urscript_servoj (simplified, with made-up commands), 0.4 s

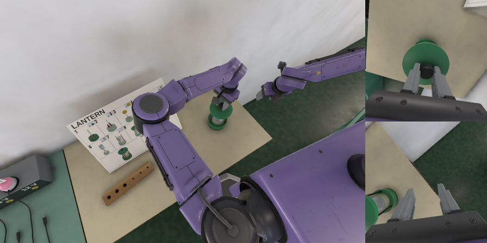R joints 105 62 61 137 36 92 73, 406 -214 180, 31 -12 -94, -36 -93 0, 49. L joints 92 16 78 95 63 93 158, 451 -18 171, 0 0 -100, 95 30 0, 27. Torso joints 827. Base. Camera 120 299 814, 44 -16 -88, -39 -92 -3
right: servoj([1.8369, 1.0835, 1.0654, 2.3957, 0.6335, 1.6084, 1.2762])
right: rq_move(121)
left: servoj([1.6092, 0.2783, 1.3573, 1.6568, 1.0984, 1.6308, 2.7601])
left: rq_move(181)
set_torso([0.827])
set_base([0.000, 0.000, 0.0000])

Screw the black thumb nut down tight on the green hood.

right: servoj([1.8363, 1.0836, 1.0655, 2.3936, 0.6346, 1.6068, 1.2748])
left: servoj([1.6581, 0.2576, 1.2970, 1.6433, 1.1767, 1.5724, 2.0744])
left: rq_move(255)
set_base([0.000, 0.000, -0.0002])
